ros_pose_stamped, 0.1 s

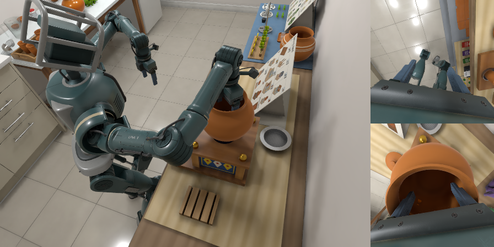R 476 -322 337, 0 -1 -100, -1 -100 1, 89. L 318 140 204, 0 0 -100, 28 -96 0, 78. Base. Camera 155 -794 955, 20 60 -78, 90 -42 -9
right_pose: {position: {x: 0.4756, y: -0.3218, z: 0.3369}, orientation: {x: 1.000, y: -0.004, z: 0.000, w: 0.003}}
right_gripper: {position: 0.0886}
left_pose: {position: {x: 0.3184, y: 0.1403, z: 0.2035}, orientation: {x: 0.990, y: 0.142, z: -0.003, w: 0.001}}
left_gripper: {position: 0.0778}
base: {forward: 0.0000, left: 0.0000, turn_left: 0.000}

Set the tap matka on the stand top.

right_pose: {position: {x: 0.4756, y: -0.3191, z: 0.3238}, orientation: {x: 1.000, y: -0.004, z: 0.000, w: 0.003}}
right_gripper: {position: 0.1100}
left_pose: {position: {x: 0.3175, y: 0.1405, z: 0.2039}, orientation: {x: 0.990, y: 0.142, z: -0.002, w: 0.002}}
